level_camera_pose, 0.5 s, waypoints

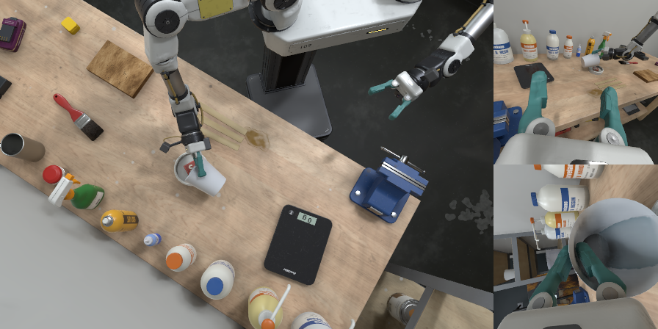R -138 962 141, 22 28 -93, -33 92 20, 2. L 359 826 306, -83 7 -55, -54 11 84, 72. Camera 1096, 0 99 17, 100 0 0
R465740285522528407467592520002 L590706327417507445446511584072

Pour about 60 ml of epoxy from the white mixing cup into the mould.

R465740285522527406468593519000
